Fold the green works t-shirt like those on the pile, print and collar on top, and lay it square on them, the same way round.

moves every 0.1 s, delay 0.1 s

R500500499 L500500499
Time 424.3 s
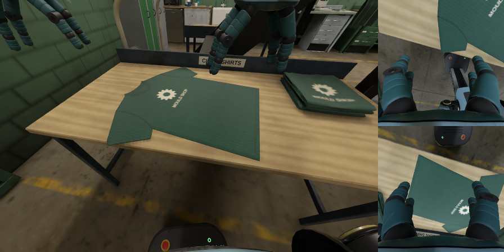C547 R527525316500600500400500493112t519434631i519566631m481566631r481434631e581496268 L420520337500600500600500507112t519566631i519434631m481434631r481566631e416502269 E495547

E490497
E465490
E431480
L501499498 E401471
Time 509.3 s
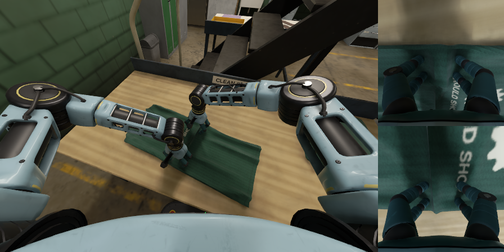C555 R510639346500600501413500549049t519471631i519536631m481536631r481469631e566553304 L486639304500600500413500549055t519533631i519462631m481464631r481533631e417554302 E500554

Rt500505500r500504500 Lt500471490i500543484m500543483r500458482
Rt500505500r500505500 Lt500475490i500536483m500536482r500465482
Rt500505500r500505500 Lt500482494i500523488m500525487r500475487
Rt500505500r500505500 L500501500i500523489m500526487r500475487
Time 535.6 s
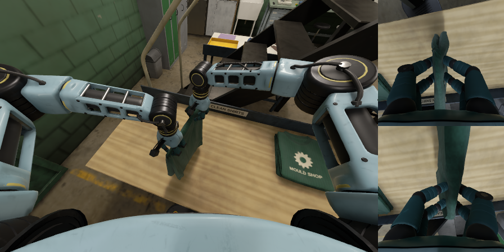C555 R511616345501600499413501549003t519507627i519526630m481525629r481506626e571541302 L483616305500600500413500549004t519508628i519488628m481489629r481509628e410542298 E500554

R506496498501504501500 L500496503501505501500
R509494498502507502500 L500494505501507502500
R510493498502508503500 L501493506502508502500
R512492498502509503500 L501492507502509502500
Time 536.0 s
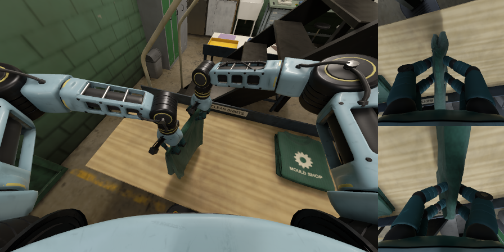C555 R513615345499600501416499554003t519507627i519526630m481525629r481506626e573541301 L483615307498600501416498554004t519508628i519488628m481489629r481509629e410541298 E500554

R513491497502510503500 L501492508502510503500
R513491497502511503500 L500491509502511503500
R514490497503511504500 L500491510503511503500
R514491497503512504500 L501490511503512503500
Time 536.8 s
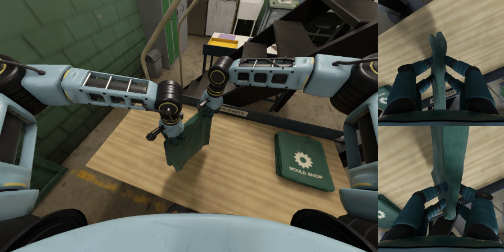C555 R521609344493599509432489573003t518507627i519526630m481525629r481506626e585537296 L483609315493599508432489573004t519509629i519488629m481490629r481509629e413538299 E500554

R515490495503514503500 L501489514504514503500
R514489495504514503500 L502489515504514503500
R514489495504514503500 L502489516505515503500
R513489494504515503500 L503488516505515503500t499479488
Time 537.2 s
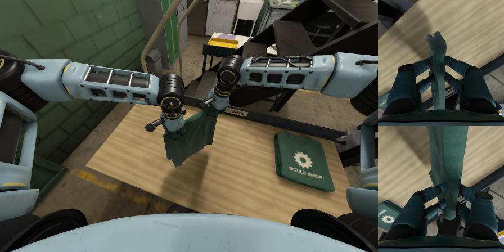C555 R526606343491599514445483582003t518507627i519526630m481525630r481506626e591535293 L483606320491599513445484582004t519509629i519488628m481490629r481509629e415536299 E500554

R513489494504515502500 L503488516505515503500
R512489494505515502500 L503488516505514503500
R512490494505514502500 L503489517505514502500
R511491494505514502500 L504490517505514502500
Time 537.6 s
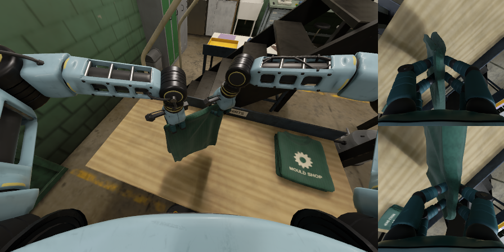C555 R530603342491598520458478588003t518507627i519526630m481525630r481506626e596533289 L484603325491598519458479588004t519509629i519488628m481490628r481509629e416534299 E500554

R510492494504514501500 L504492516505514501500
R510493494504514501500 L505492515505514501500
R509494494504513501500e507494492 L505493515505513501500
R508495494504512501500 L505494515505513501500
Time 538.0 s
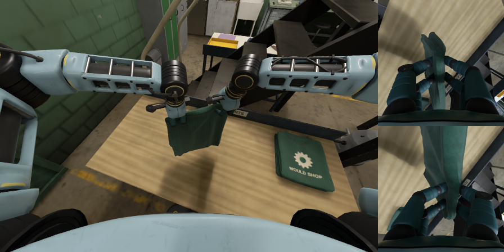C555 R534601341493596527475472593003t518507627i519526630m481525630r481507626e600532285 L486600332493596526475473593004t519509629i519488628m481490628r481509629e417533299 E500554

R507496494505512501500 L504495514505512501500
R506497495504511500500 L504497513505512501500
R505498495504511500500 L505498512505511501500
R505499495504510500500 L504499512504510500500
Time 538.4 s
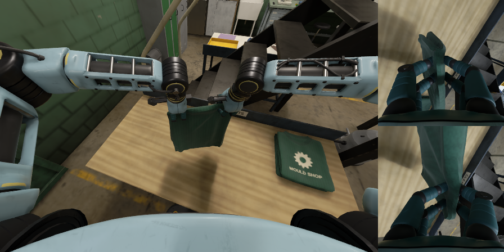C555 R537600339496594533488467594003t518507627i519526630m481525630r481507626e602530283 L488598337496595532488468594004t519509629i519488628m481490628r481509629e417533299 E500554

R505500495504510501500 L504499511504509500500
R504500496503509500500 L504500510503509500500
R503500496502507500500 L503500508503508500500
R502500497502505500500 L502500505
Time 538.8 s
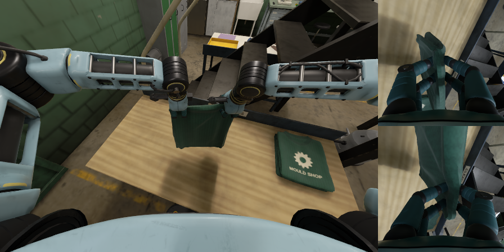C555 R538600338500593537498463593003t518507627i519526630m481525630r481507626e603530282 L490598342499593536498464593004t519508629i519488628m481490628r481509629e418534300 E500554

hold
R500499498 L499499500501501500500
hold
hold
hold
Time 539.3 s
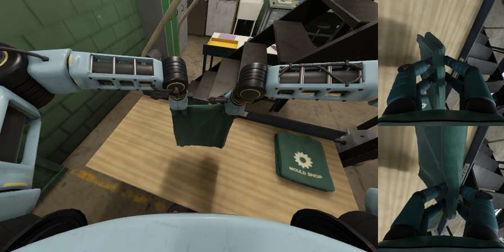C555 R539600338501593538501462593003t518507627i519526630m481525630r481507626e604530281 L490598343500593537501463593004t519508629i519488628m481490628r481509629e418534300 E500554

hold
hold
R499499498 L499499498
R498499498
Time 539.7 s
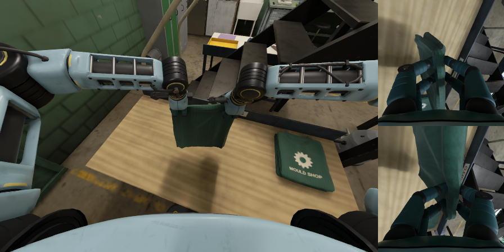C555 R539600338501593538501462593003t518507627i519526630m481525630r481507626e604530281 L490598343500593537501463593004t519508629i519488628m481490628r481509629e418534300 E500554

hold
L499499498
hold
hold
